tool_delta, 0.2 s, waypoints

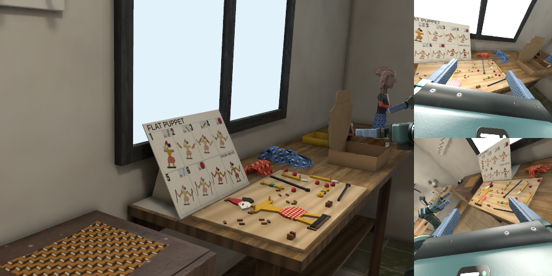R 693 195 1525, -90 29 -33, -21 40 89, 110. L 471 224 1177, -49 18 86, 87 1 49, 110. Base. Camera 514, 1 22 98, 100 -4 0

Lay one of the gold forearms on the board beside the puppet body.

R500500500 L500500500 B551473499
